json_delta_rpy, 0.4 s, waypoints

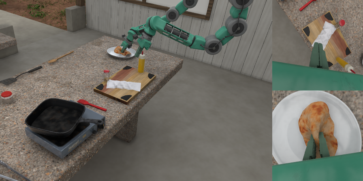R 528 -542 774, 33 -31 -89, -70 -72 0, 11. L 527 125 1043, 40 3 -91, 8 -100 0, 0. Base. Camera 790 1491 1706, -17 -82 -55, -98 16 7

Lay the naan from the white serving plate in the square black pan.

{"right": {"position": {"x": -0.8, "y": 1.6, "z": 45.2}, "rotation": {"roll": 0.4, "pitch": 0.7, "yaw": 0.0}, "grip": 0.10}, "left": {"position": {"x": -0.8, "y": 0.8, "z": -0.1}}, "base": {"forward": -0.2, "left": 0.1, "turn_left": 0.0}}
